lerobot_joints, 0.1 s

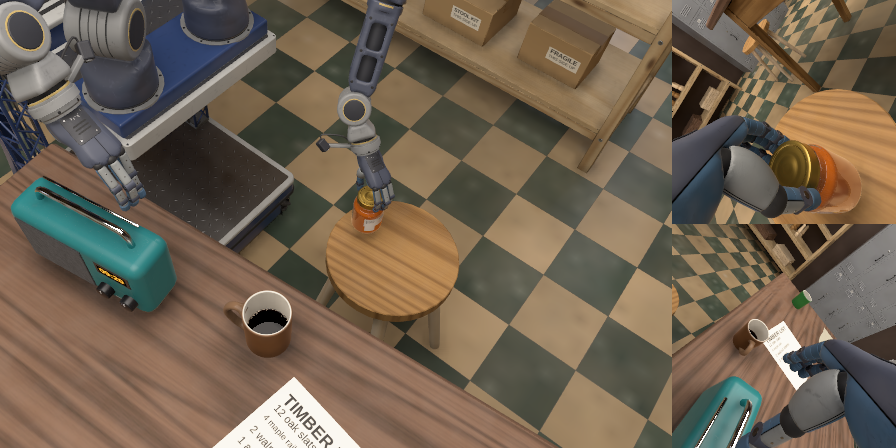R joints 61 1 12 113 39 47 -72, 534 -387 1037, 0 0 -100, 100 0 0, 81, tips 13 -10 103, 18 89 104, 3 90 105, -11 90 102. L joints 32 68 35 118 14 -32 -57, 676 101 608, 0 0 -100, -95 31 0, 52, tips 14 -9 105, 18 -73 105, 3 -74 105, -11 -69 102. Torso joints 422. Camera 1084 -653 1761, -30 47 -83, 78 62 6
{"right_j1.pos": 61.0, "right_j2.pos": 0.6, "right_j3.pos": 11.7, "right_j4.pos": 113.4, "right_j5.pos": 38.6, "right_j6.pos": 46.9, "right_j7.pos": -71.6, "right_grip.pos": 100, "right_thumb_x.pos": 12.5, "right_thumb_y.pos": -10.3, "right_thumb_z.pos": 103.3, "right_index_x.pos": 17.8, "right_index_y.pos": 89.0, "right_index_z.pos": 104.3, "right_middle_x.pos": 3.3, "right_middle_y.pos": 89.6, "right_middle_z.pos": 105.3, "right_ring_x.pos": -10.6, "right_ring_y.pos": 89.9, "right_ring_z.pos": 102.2, "left_j1.pos": 32.2, "left_j2.pos": 68.0, "left_j3.pos": 34.9, "left_j4.pos": 118.4, "left_j5.pos": 13.6, "left_j6.pos": -32.3, "left_j7.pos": -57.3, "left_grip.pos": 65, "left_thumb_x.pos": 14.0, "left_thumb_y.pos": -8.5, "left_thumb_z.pos": 104.7, "left_index_x.pos": 17.8, "left_index_y.pos": -72.9, "left_index_z.pos": 105.4, "left_middle_x.pos": 3.4, "left_middle_y.pos": -74.2, "left_middle_z.pos": 105.2, "left_ring_x.pos": -10.8, "left_ring_y.pos": -68.5, "left_ring_z.pos": 102.1, "t1.pos": 422.2}

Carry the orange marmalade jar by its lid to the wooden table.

{"right_j1.pos": 61.0, "right_j2.pos": 0.6, "right_j3.pos": 11.7, "right_j4.pos": 113.5, "right_j5.pos": 38.6, "right_j6.pos": 46.8, "right_j7.pos": -71.6, "right_grip.pos": 100, "right_thumb_x.pos": 12.5, "right_thumb_y.pos": -10.3, "right_thumb_z.pos": 103.3, "right_index_x.pos": 17.8, "right_index_y.pos": 89.0, "right_index_z.pos": 104.3, "right_middle_x.pos": 3.3, "right_middle_y.pos": 89.6, "right_middle_z.pos": 105.3, "right_ring_x.pos": -10.6, "right_ring_y.pos": 89.9, "right_ring_z.pos": 102.2, "left_j1.pos": 31.9, "left_j2.pos": 67.1, "left_j3.pos": 34.9, "left_j4.pos": 118.8, "left_j5.pos": 13.8, "left_j6.pos": -31.8, "left_j7.pos": -57.5, "left_grip.pos": 46, "left_thumb_x.pos": 15.3, "left_thumb_y.pos": -52.6, "left_thumb_z.pos": 88.7, "left_index_x.pos": 16.8, "left_index_y.pos": -46.2, "left_index_z.pos": 100.4, "left_middle_x.pos": 4.4, "left_middle_y.pos": -58.1, "left_middle_z.pos": 102.2, "left_ring_x.pos": -9.8, "left_ring_y.pos": -61.3, "left_ring_z.pos": 101.2, "t1.pos": 422.5}
